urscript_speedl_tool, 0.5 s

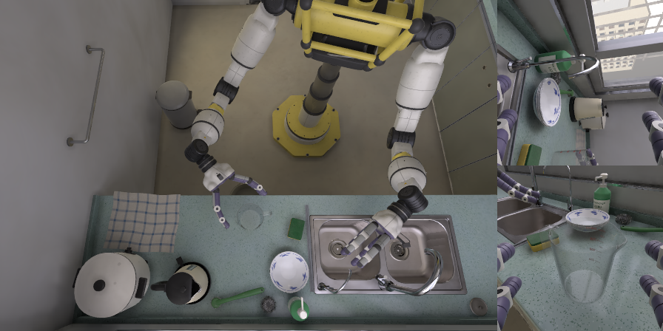R -36 1279 190, 63 29 -72, -75 1 -66, 196, tips 29 -111 235, 29 111 235, -29 111 235, -29 -111 235. L 406 1175 -24, -73 16 -66, -24 -97 2, 202, tips 29 117 235, 29 -117 235, -29 -117 235, -29 117 235. Camera 1389, -1 96 29, 100 1 0

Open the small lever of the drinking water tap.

speedl(in_tool([-0.016, 0.015, 0.106, -0.01, 0.12, -0.01]), a=5) # right
rq_move(50) # right
set_thumb([0.000, 0.023, 0.000]) # right
set_index([0.000, -0.027, 0.000]) # right
set_middle([0.000, -0.027, 0.000]) # right
set_ring([0.000, 0.025, 0.000]) # right
speedl(in_tool([-0.001, 0.000, 0.001, 0.00, 0.00, 0.00]), a=5) # left
rq_move(0) # left
set_thumb([0.000, 0.000, 0.000]) # left
set_index([0.000, 0.000, 0.000]) # left
set_middle([0.000, 0.000, 0.000]) # left
set_ring([0.000, 0.000, 0.000]) # left
